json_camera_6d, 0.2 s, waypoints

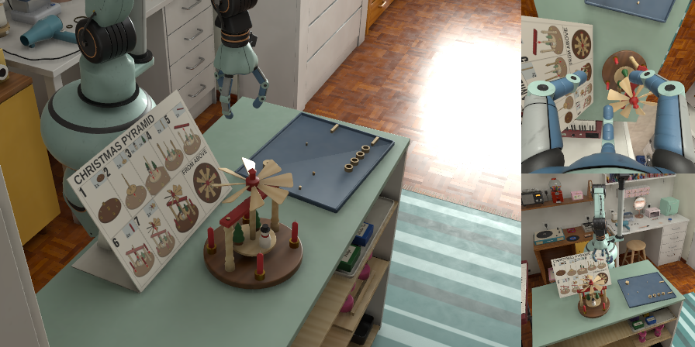R -53 -156 1555, 0 81 58, 62 45 -64, 70, tips 0 -43 146, 37 21 147, -37 22 146. Base. Camera 1114, 0 -81 -59
{"arm": {"position": [-0.053, -0.156, 1.555], "rotation": [0.784, -0.364, 0.503, 0.621, 0.455, -0.638], "gripper": 0.070, "thumb": [0.000, -0.043, 0.146], "index": [0.037, 0.021, 0.147], "middle": [-0.037, 0.022, 0.146]}, "base": [0.000, 0.000, 0.000]}

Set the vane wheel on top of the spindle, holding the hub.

{"arm": {"position": [-0.058, -0.167, 1.572], "rotation": [0.733, -0.404, 0.548, 0.681, 0.430, -0.593], "gripper": 0.070, "thumb": [0.000, -0.043, 0.147], "index": [0.038, 0.021, 0.147], "middle": [-0.038, 0.022, 0.147]}, "base": [0.000, 0.000, 0.000]}
